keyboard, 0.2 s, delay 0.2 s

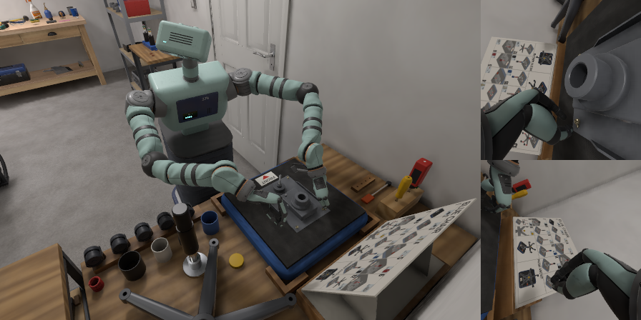R 91 595 442, 35 81 -46, 87 -47 -16, 0, tips 10 36 103, 18 41 105, 3 42 105. L 286 732 619, 37 93 1, -1 -1 100, 5, tips 13 -27 103, 13 -51 104, 5 -37 61. Base. Camera 839, -2 64 77, 100 3 0

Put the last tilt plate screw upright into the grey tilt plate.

L> d1 f4 z5
